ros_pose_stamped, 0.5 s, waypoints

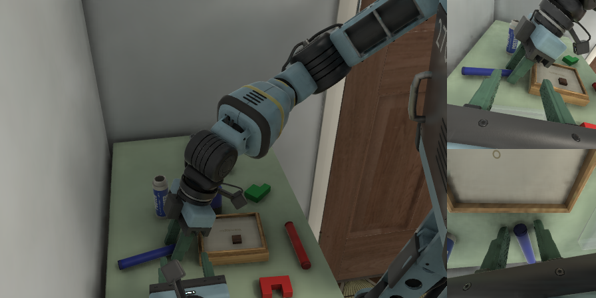R 485 68 775, 31 22 -92, -58 82 0, 35. L 434 158 840, 37 -90 -25, -93 -38 0, 56. Base. Camera 261 620 1405, 19 -80 -57, -98 -22 -1
right_pose: {position: {x: 0.4855, y: 0.0684, z: 0.7749}, orientation: {x: -0.297, y: 0.934, z: 0.060, w: 0.187}}
right_gripper: {position: 0.0353}
left_pose: {position: {x: 0.4338, y: 0.1578, z: 0.8403}, orientation: {x: 0.655, y: -0.442, z: 0.509, w: 0.341}}
left_gripper: {position: 0.0560}
base: {forward: 0.0000, left: 0.0000, turn_left: 0.000}

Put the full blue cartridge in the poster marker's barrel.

right_pose: {position: {x: 0.4859, y: 0.0665, z: 0.7769}, orientation: {x: -0.292, y: 0.936, z: 0.060, w: 0.186}}
right_gripper: {position: 0.0003}
left_pose: {position: {x: 0.4340, y: 0.1571, z: 0.8407}, orientation: {x: 0.656, y: -0.442, z: 0.506, w: 0.344}}
base: {forward: 0.0001, left: 0.0001, turn_left: 0.000}
